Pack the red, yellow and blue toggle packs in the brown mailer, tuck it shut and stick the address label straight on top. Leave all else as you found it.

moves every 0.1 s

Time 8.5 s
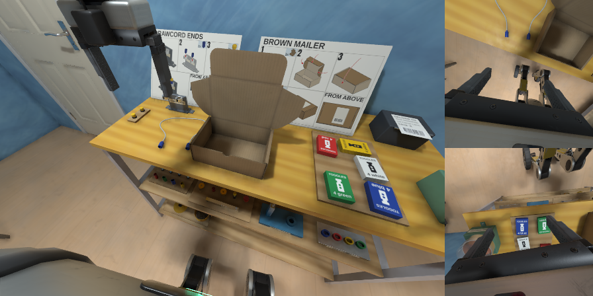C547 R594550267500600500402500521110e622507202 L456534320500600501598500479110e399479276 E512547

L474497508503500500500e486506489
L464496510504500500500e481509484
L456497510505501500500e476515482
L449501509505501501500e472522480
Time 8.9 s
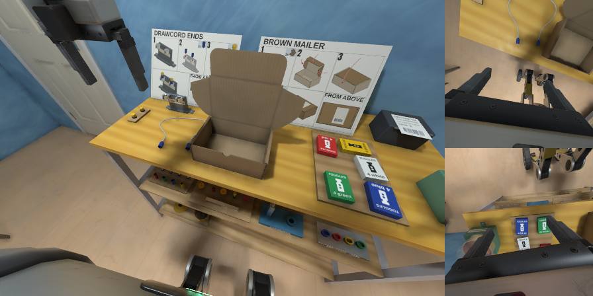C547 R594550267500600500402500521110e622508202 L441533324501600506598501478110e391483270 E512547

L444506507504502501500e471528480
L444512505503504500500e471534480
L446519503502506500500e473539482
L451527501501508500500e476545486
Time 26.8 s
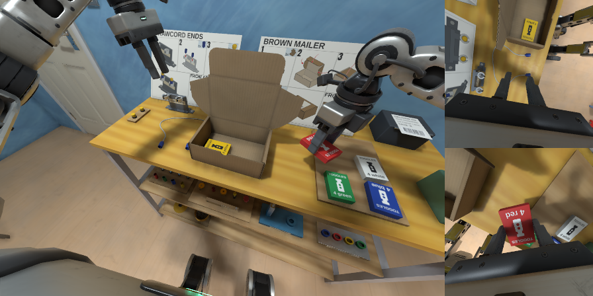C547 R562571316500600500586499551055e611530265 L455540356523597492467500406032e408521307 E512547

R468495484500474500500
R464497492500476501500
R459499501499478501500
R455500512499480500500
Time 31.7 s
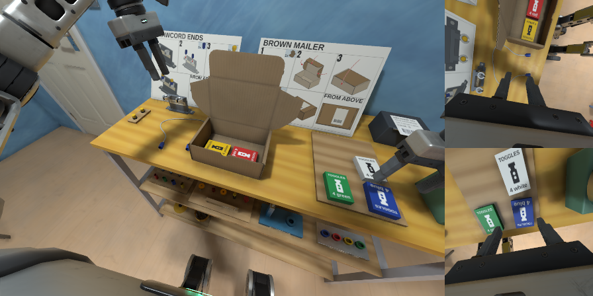C547 R600576291500600500593500464074e627530225 L455541356523597492467500406032e408522307 E512547

R506500498500504500500
hold
R500500500
R500503500
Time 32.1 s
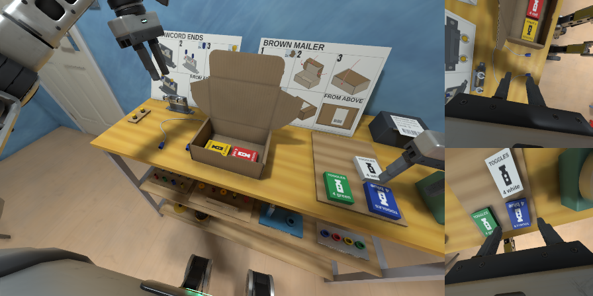C547 R601576291500600500592500460074e627530224 L455541356523597492467500406032e408522307 E512547

R500514500
R500526500
R500532500
R500532500
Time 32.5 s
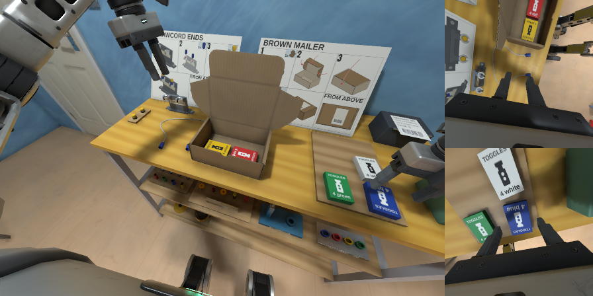C547 R601585291500600500592500461074e627532224 L455541356523597492467500406032e408522307 E512547

R500528500
R499522500500500500476
R500512500
hold
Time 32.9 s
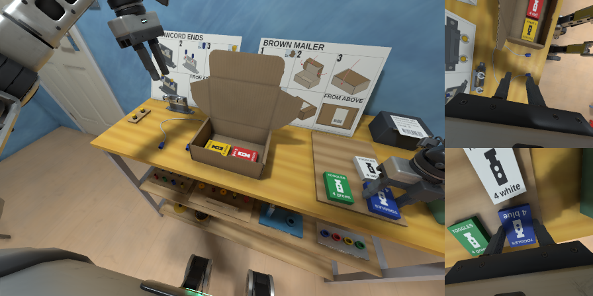C547 R601594291500600500592500461055e627534224 L455541356523597492467500406032e408522307 E512547

R500501500
R500498500
R499486500500500500492
R498472501501498500500
R493466503500495500500
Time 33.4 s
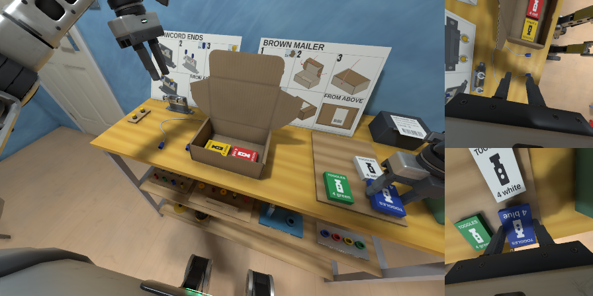C547 R601588291500600500592500461055e627533224 L455541356523597492467500406032e408522307 E512547

R487467505500490500500
R478474508500484500500
R471482510500479500500
R465489513500475500500
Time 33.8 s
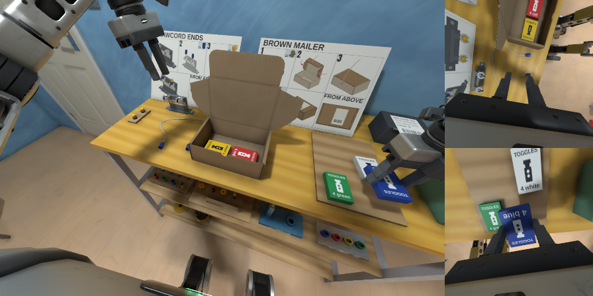C547 R592577294500600500599500483055e626532231 L455541356523597492467500406032e408522307 E512547

R462492514500473500500e493499533
R461493514500472500500
R461493514500472500500
R461494514500472501500
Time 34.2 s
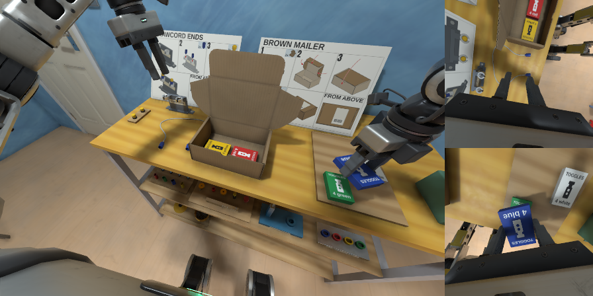C547 R576574300500600500597499524055e622532247 L455541356523597492467500406032e408522307 E512547

R461494514500472501500
R460494515500472500500
R459494516500474500500
R457496518500477500500e474492536
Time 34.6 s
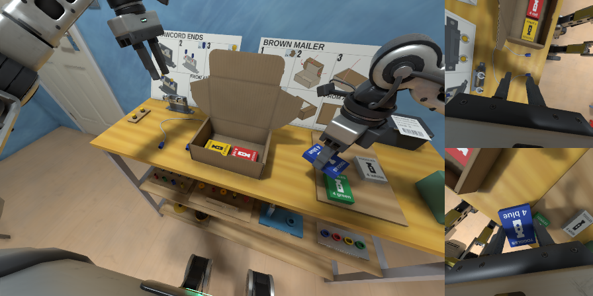C547 R558571307500600500579500561055e613532263 L455541356523597492467500406032e408522307 E512547

R455498520500479500500e470486536
R453500523500482500500e465489536
R451501525501485501500
R449502526501486501500
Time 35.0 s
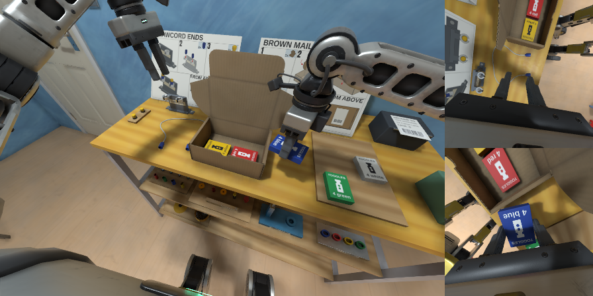C547 R538571316500600500559500581055e598528278 L455541356523597492467500406032e408522307 E512547

R448502526501487500500
R447502527500488500500
R448502526500488501500
R454502524501489501500
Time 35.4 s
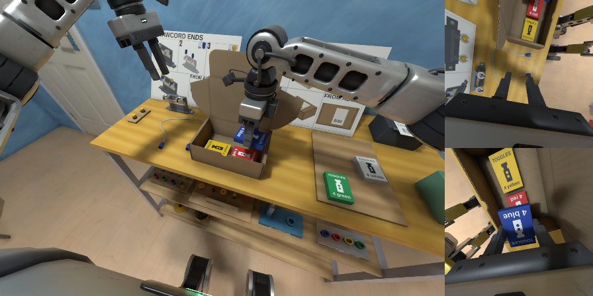C547 R515572328500600499543501591055e575527290 L455541356523597492467500406032e408522307 E512547

R462502520501491500500
R478501512501495500500
hold
R501500501
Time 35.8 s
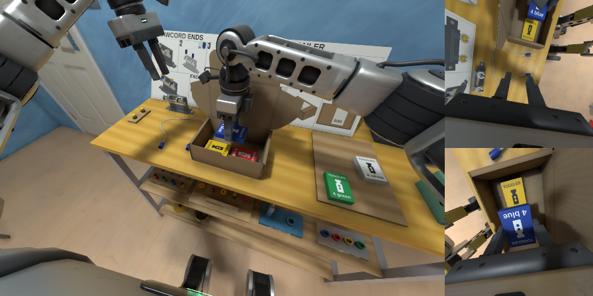C547 R505573333501600500534500594055e563526292 L455541356523597492467500406032e408522307 E512547

R501500500500500501500
hold
R500502500
R500514500
